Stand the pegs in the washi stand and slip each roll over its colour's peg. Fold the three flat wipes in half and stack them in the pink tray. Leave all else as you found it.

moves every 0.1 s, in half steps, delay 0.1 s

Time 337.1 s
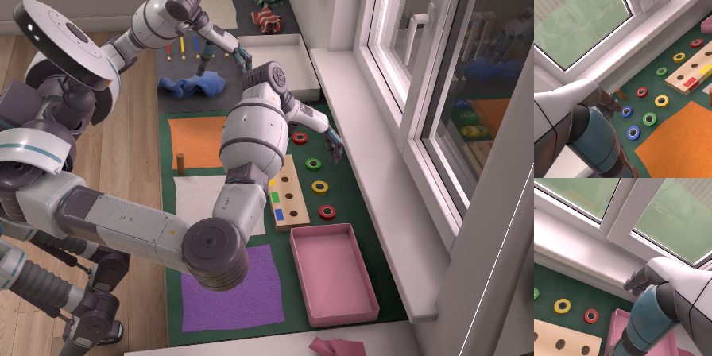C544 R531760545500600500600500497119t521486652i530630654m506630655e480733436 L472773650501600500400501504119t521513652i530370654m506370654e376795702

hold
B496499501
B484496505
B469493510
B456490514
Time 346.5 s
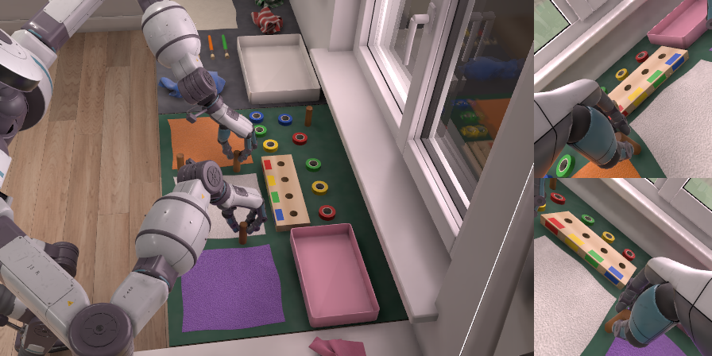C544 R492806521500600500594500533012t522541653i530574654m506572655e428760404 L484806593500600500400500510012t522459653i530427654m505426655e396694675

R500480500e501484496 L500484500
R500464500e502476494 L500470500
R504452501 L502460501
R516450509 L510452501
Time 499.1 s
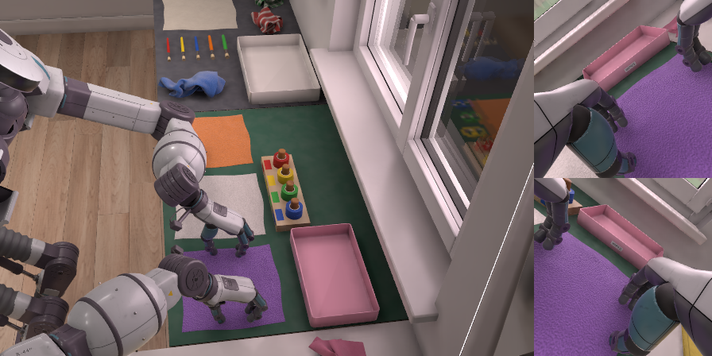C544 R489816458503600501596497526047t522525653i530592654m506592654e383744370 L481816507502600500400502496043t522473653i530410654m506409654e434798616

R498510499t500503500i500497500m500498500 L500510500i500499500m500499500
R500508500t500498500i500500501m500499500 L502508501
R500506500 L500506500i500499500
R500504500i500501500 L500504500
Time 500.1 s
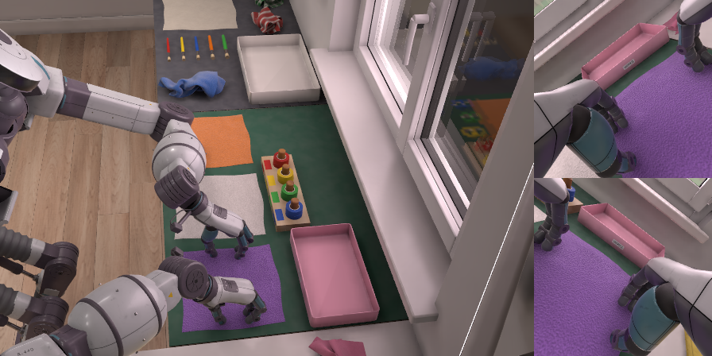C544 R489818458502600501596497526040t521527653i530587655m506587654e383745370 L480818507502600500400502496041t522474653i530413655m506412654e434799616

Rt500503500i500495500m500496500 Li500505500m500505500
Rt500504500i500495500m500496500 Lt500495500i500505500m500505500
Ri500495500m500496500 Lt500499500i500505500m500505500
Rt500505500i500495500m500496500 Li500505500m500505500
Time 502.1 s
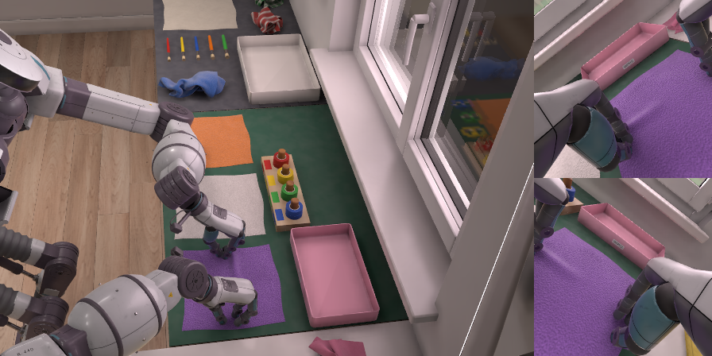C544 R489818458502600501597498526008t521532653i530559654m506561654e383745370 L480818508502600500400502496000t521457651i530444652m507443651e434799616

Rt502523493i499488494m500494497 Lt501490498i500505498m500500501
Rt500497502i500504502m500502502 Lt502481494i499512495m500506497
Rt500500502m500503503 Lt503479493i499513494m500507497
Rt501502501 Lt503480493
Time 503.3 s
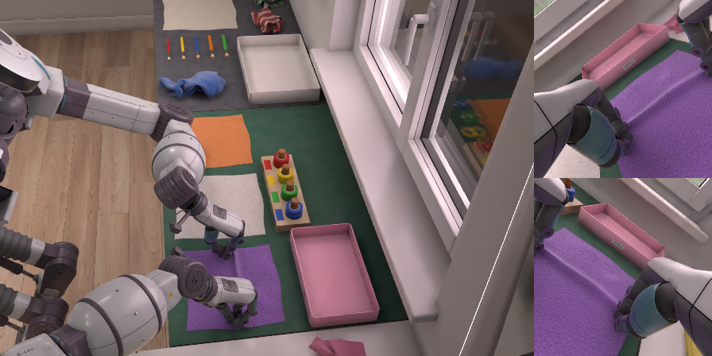C544 R489818459502600501596497526000t521547655i530561654m506560655e383745370 L480818508502600500400502496000t521454652i530442653m506444652e434799616

R502506499499500502500t501491499i500514502m499513501 L502504499499500502500t501502500i500491502m499485503
R502508499t501483500i501531503m500524501 L502504499t501521502i500471502m498466505
R502508499499500502500t501478500i501530501m500526500 L502504501t500527502i501466501m500463503
R502510499t500475499i500524499m501520499 L502506501t500521501i500468500m502471500
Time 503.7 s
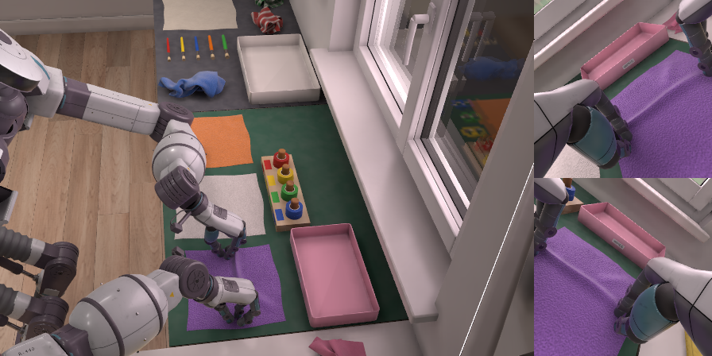C544 R489818458502600501596498526018t522537654i530574656m506578655e384745370 L480818507502600500400502496018t521464653i530427655m504423655e434799616

Rt500478499i499523497m500514499 L504508501499500502500t500512500i500482499m503480499
Rt499480499i499516497 Lt500511500i499487499m502486499
Rt499484499i500515498 Lt500511500i500490500m501489500
Rt499487500i500500501 Li500495500
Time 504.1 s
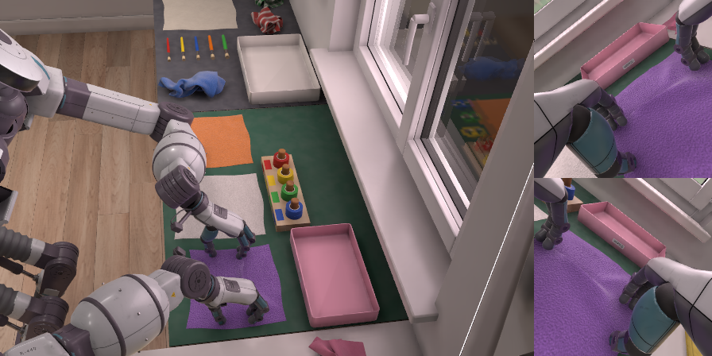C544 R490818458501600501596499526057t522520652i529600653m506595654e384745370 L481818508501600500400501496056t521477653i530402654m507401653e434799616

Rt500495501i500498502 Lt500500501i500497501m499494501
Rt500512501i500491501m500498500 Lt501490500i500504501m499501502
Rt501522498i500488499m500495499 Lt501482498i500511500m499505501
Rt501525497i500487499m500493499 Lt502476495i500516498m499509500
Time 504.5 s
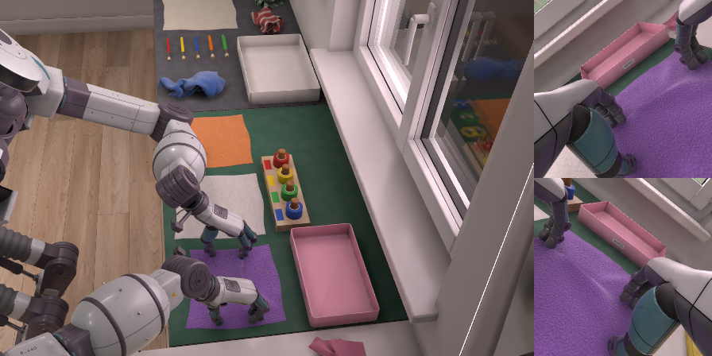C544 R489818458501600500597499526056t522519653i529596654m506594654e384745370 L481818508501600500400501496053t522473653i530402654m507398654e434799616

Rt501523496i500490498m500493499 Lt501484496i500512498
Rt500509499i500495500m500495500 Lt499518503i500494501m499505501
Rt500499501m500496500 Li500490502m499504501
Rt499494502i500500501m500497501 Li500491502
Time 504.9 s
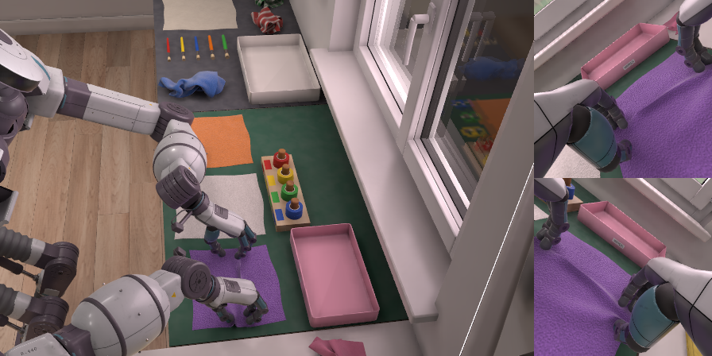C544 R490819458501600501596499526025t523541650i529586653m506587653e384745370 L481818507502600500400502497041t522467652i530409654m506403654e434799616

Rt499495502 Lt500507500i500496500m500504501
R498506499t499495502 Lt500505500m500505501
Lt500506500i501499500
Rm500499500 L498510499t500503500i500501500
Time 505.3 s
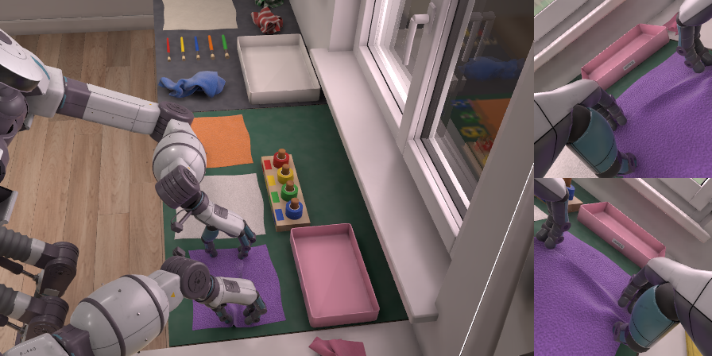C544 R490818458501600501596498526027t522538651i529587654m506585654e384745370 L481817508502600500400502497055t521479653i530403655m506404655e434799616

Rt500494501 Lt500501500
Lt500499500i500502500m500505500
Ri500500501m500499501 Li500501500
Rt499494502
R498504499 L498508499m500505499
R498500499 L498502499
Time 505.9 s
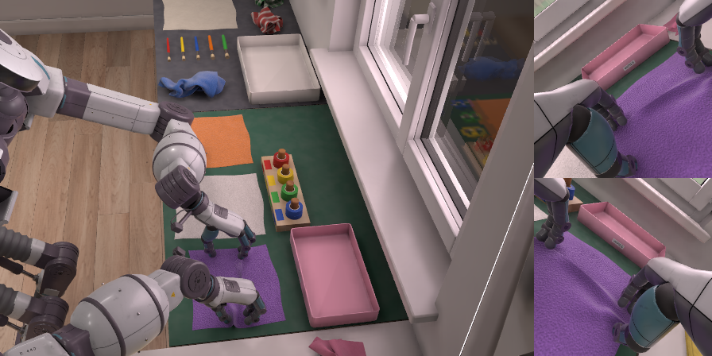C544 R490818458501600501596498526029t522536652i529587655m506584655e384745370 L481817507502600500400502497055t521480653i530405655m506404655e434799616

R498498499t500497501i500499500m500498500 L496498499
R498494499501500498500 L496496499500498500500
R499494498502502494500 L498494499500498494500
R499494498502502488500t500497500i500498500m500502500 L498494499501500490500m500498500
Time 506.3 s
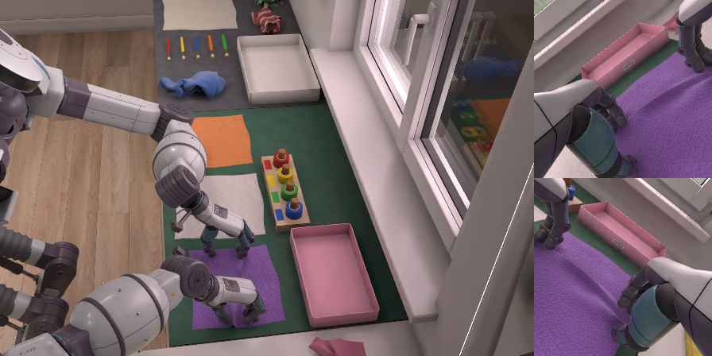C544 R489817458502600501597498526030t522534653i529586655m506582655e383745370 L481817507502600500400502496053t521480653i530405655m506409654e434799616

R498494499502500486500t500494500i500502500m500506500 L496496501502500488500m500496500
R498494501505500485500t500491500i500506500m500509500 L496496501500500485500
R498496499504500487500t500490500i500510500m500510500 L496496499500500485500
R496496499503500490500m500507500 L498498499501498490500
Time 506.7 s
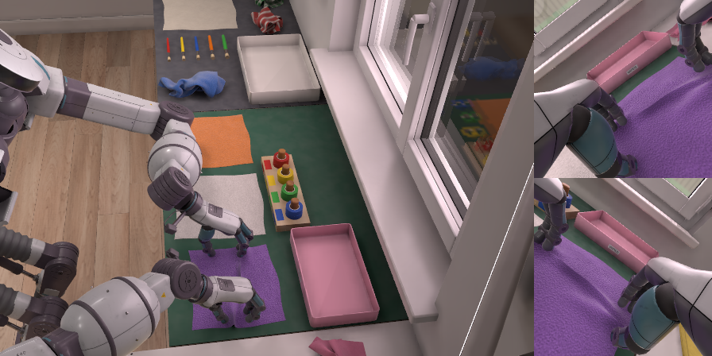C544 R489816458512599503596487525043t521526653i529590655m506590655e378746368 L480816507512599500401512496054t521480653i530405655m506405654e434799617

R498498499502500494500 L498498499502500494500
R500500500
L500500500
hold
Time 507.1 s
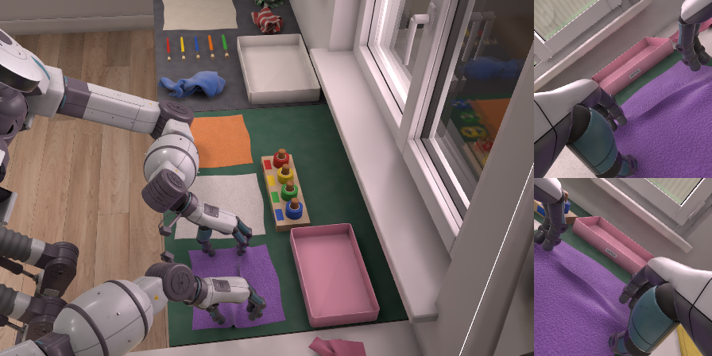C544 R489815458516599504595484525054t521521653i529595655m506595655e377746367 L480815507516599501401516496054t521480653i530405655m506405654e434798617

hold
R501504498 L501504498499500498500
R502506499501498498500 L502506499
R502508501 L502506501
R500506500 L502504501501500498500
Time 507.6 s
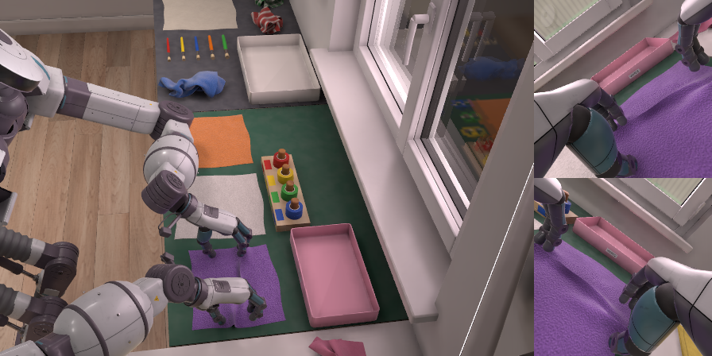C544 R490816458517598504595483526054t521521653i529595655m506595655e377747367 L481816507517599500402517496055t521480653i530405655m506405654e433799617

R500504500
Lt500499500
Rt500499500
hold
Lt500498500
R498502499 L498504499e501496502
R496502499 L496504499e501496502
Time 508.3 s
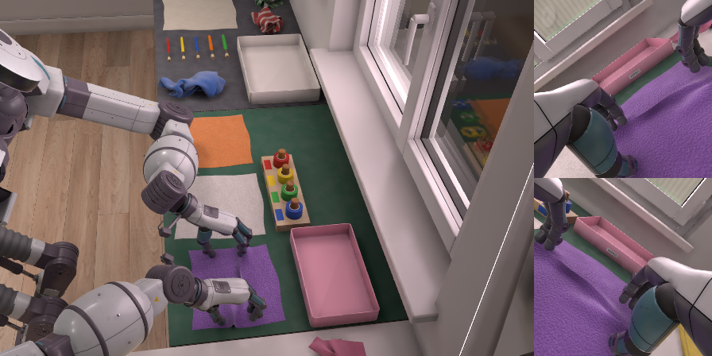C544 R490817458517599504595483526054t521521653i529595655m506595655e377747367 L480816507518598501402518496055t521480653i530405655m506405654e433799617

R494502498 L494504498
R494502498t500498501 L494504498
R494502500t500497501 L494504498
R492502500 L492504498t500502500
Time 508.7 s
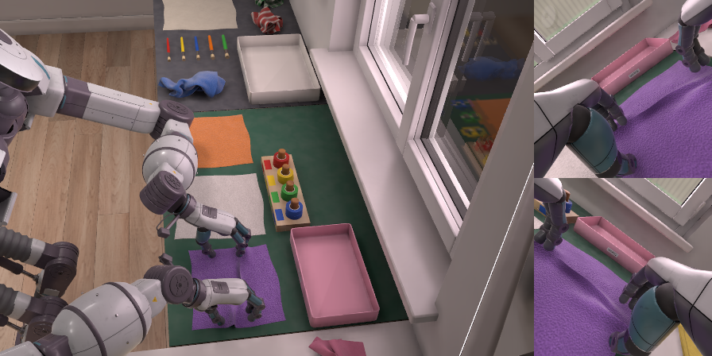C544 R489817458517599505595483526052t521523653i529595655m506595655e376747367 L480816507518598501402518496051t521477653i530405655m506405654e433799617

R492502500t500495501 L492504498
R492502498t500495500 L492502498t500504501
R494504498t500494500 L492502498t500505501
R494504500 L492504500t500505501
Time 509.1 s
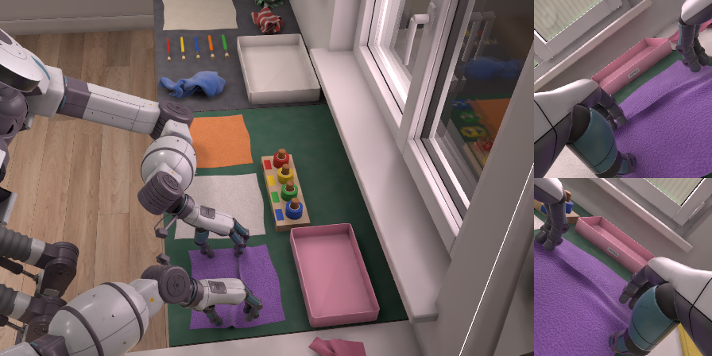C544 R487817458517599505595483526052t522522653i529595655m506595655e374747367 L478816507518598501402518496052t521477653i530405655m506405654e433799617

R492502500 L492504500
R492502498t500494500 L492504500t500506500
R494502498 L492504498t500506500
R494502498t500495500 L492504498t500506500
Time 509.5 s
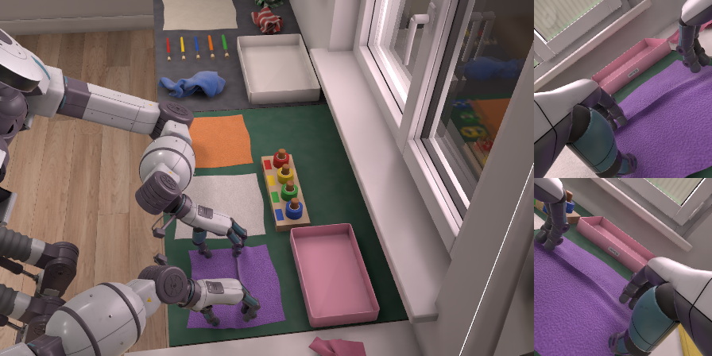C544 R486817458517599505595483526054t521521653i529595655m506595655e373747366 L477816507518598501402518496053t521478653i530405655m506405654e433799617

R492502498 L492504498
R492502498 L492504500
Lt501505500
hold
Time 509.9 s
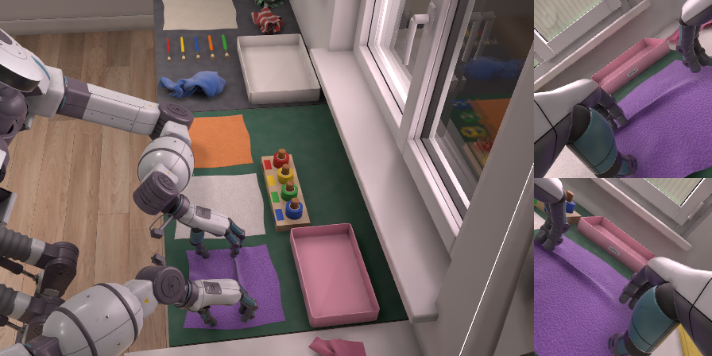C544 R484817457517599505595483526055t521520653i529595655m506595655e372747366 L475816506518598501402518496054t521479653i530405655m506405654e433800617

Rt500497501
hold
Rt500498501
Rt500498500 L496504499
R500504500 L492504498
L490504497501500498500
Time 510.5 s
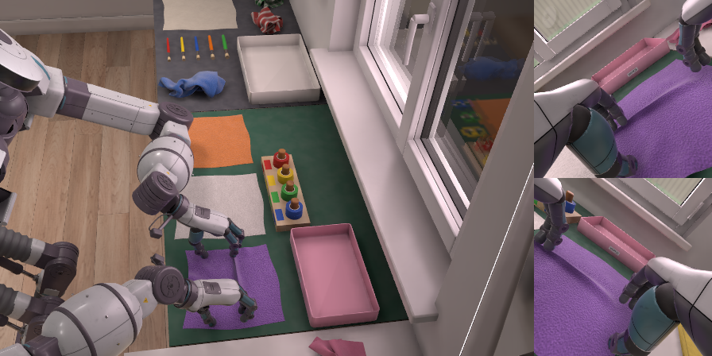C544 R484816457516599504595483526055t521520654i529595655m506595655e372747366 L475816506518598501402518496054t522480653i530405655m506405654e433800616

Rt500498500 L492502498
R498504499 L492502498
Rt500499500 L492504498t500504501
L492504500499500498500
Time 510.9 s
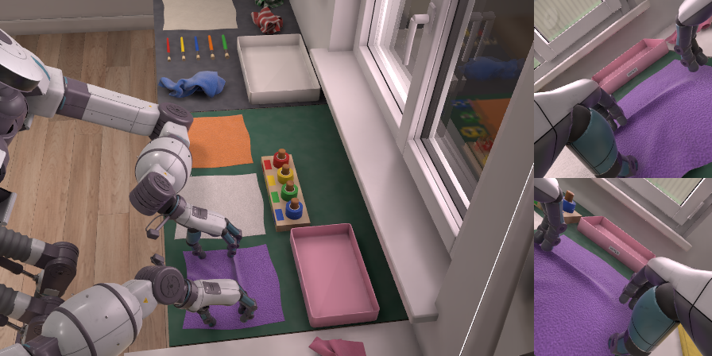C544 R484817457516599504595483526054t522521653i529595655m506595655e372747366 L474816506519598501402519496055t522480653i530405655m506405654e433800616

L492502500
L492504500
R498502499 L492504498t499504500e502496499
L492504498501500498500
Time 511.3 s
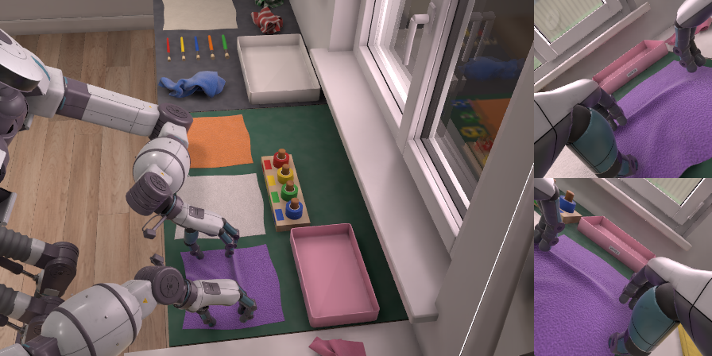C544 R484817457516599504595483526054t521521653i529595655m506595655e372747366 L472816506520598500402520496054t522479654i530405655m506405654e433800616

L492504498
L492504500
L492504500
L492504500501500498500
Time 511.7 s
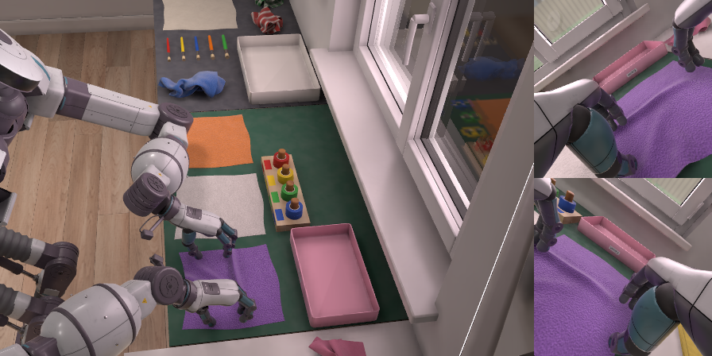C544 R484817457516599505595483526054t522521653i529595655m506595655e372747366 L471816506521598500402521496054t521479653i530405655m506405654e433800616

R498502499t499497500 L492504498
hold
hold
Lt501506500
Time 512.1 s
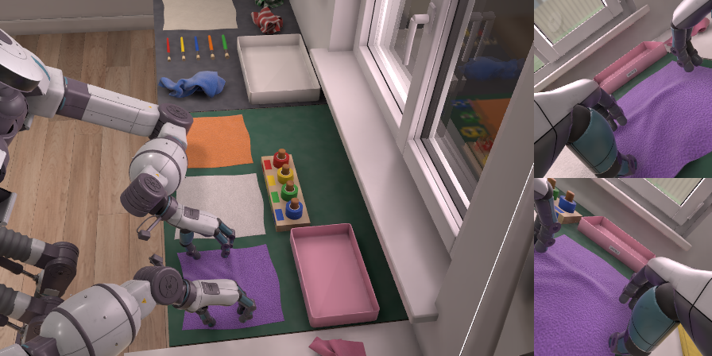C544 R483817457517599505595483526054t521521653i529595655m506595655e371747366 L470816505521598500402521496054t521479653i530405655m506405654e433801616

hold
Rt500495500i500501500m500502500 L498502499t501508500i500498500m500498500
R500494500t500492500i500504500m500504500 L498496499t501510500i500496500m500496500
R500488500t500491500 L500488500t500510500
R502482501t500496500 L504484501t500505500
R506484502499500502500t500501500 L510484503501500504500t500497500
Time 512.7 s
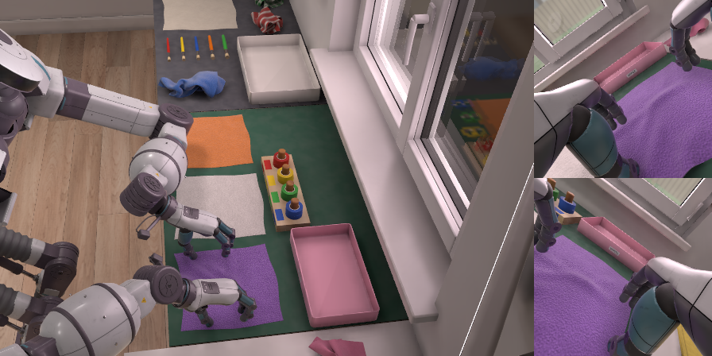C544 R483815457517599504595483526065t521514653i529599655m506599655e371746366 L470814505521598500402521496067t522489653i530401655m506401654e433800615

R512490502498500508500t500503500 L518492503501500511500t500495500
R518496503496500511500 L527498506499500516500t500495500
R521502506497500516500 L533502508500500519500e504490501
R524504505497500518500t500501500 L537502509500498521500e506488500
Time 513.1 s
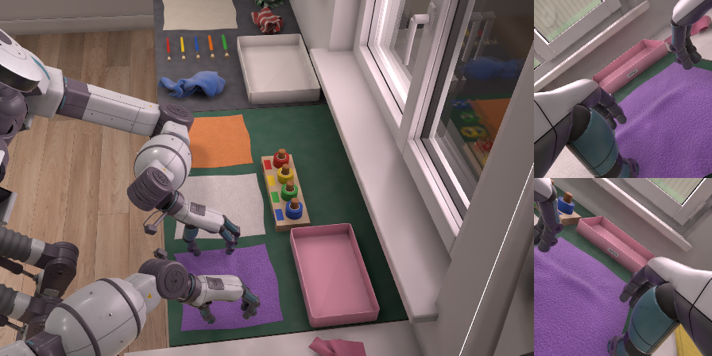C544 R486813458511599503596489526063t521516653i529599655m506599655e377745367 L474813506513599501401513496063t522484653i530401655m506401654e434799615

R519502506495498515500 L532502506499500518500
R511504504496498511500e530488511 L524506505498500514500
R506508502498500508500 L513510504
R504512501 L506514502499500502500
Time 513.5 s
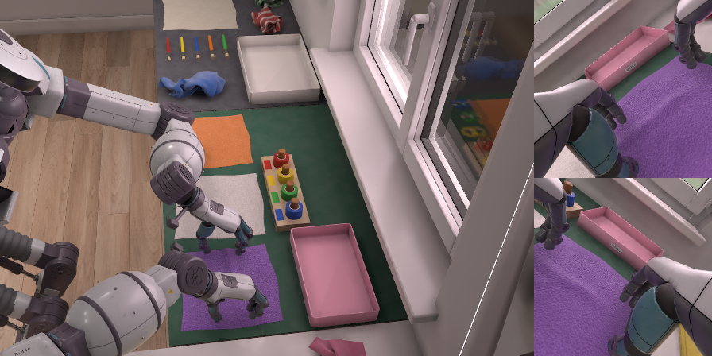C544 R489814458500600501596500527062t521516653i529599655m506599655e384744370 L480814508500600500400500495062t522484653i530401655m506401654e434798615

R502518501 L502516501
R502516499 L502514499
R500510500 L500510500
L500504500
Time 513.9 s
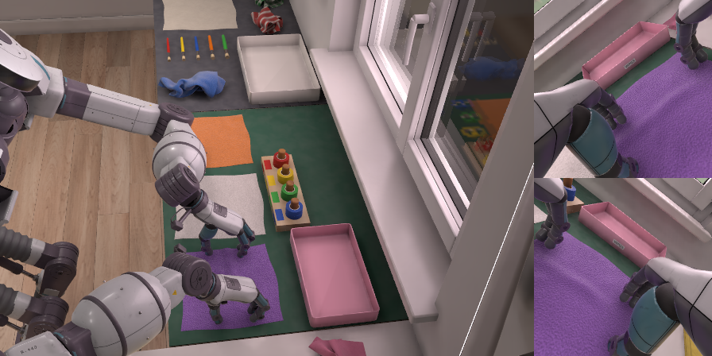C544 R489817458499600500596501527062t521516653i529599655m506599655e385744370 L480817508500600500400500495062t522484653i530401655m506401654e434799615

hold
hold
R501502498 L500502500
L500504500
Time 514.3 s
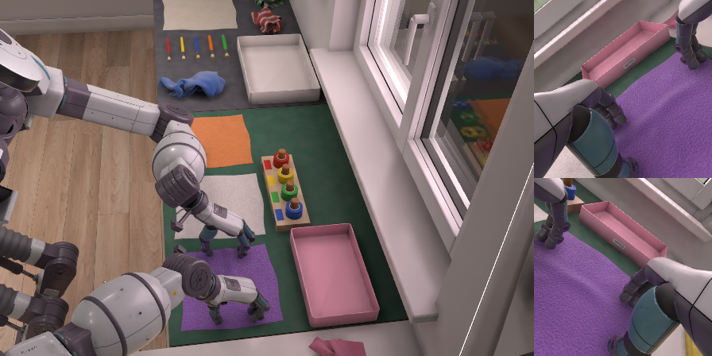C544 R489818459499600500596501527062t521516653i529599655m506599655e385744370 L480817508500600500400500495062t522484653i530401655m506401654e433799615

R500504500 L500504500
R500504500498500499500 L502504501
hold
hold
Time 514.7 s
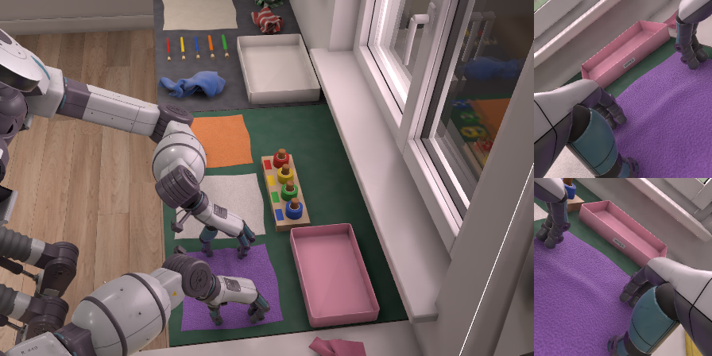C544 R489818458500600500596500527062t521516653i529599655m506599655e385745370 L480818508500600500400500495062t522484653i530401655m506401654e433800615

Rt500502500i500498500m500498500 Lt500499500i500502500m500501500
Rt500505500i500495500m500495500 Lt500495500i500505500m500505500
Rt500505500
Rt500504500i500494500m500495500 Lt500495500i500505500m500504500
Rt500504500m500495500 Lt499496500i500505500m500504500
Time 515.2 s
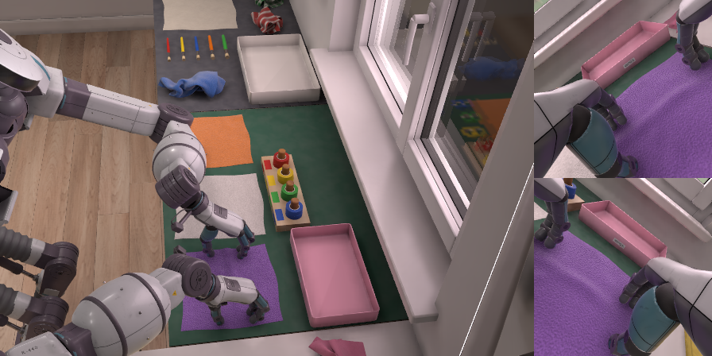C544 R490818458500600499596500527055t521521653i529595655m506596655e385745370 L480818508500600500400500495055t522480653i530403655m506405654e433800615

Rt500499500i500499500m500499500 Li500505500
Rt500504499i500497499m500498499 Lt500498500i500503500m500501500
Rt500508499i500494499m500496499 Lt501494499i500506499m500502500
Lt501492499i500507499
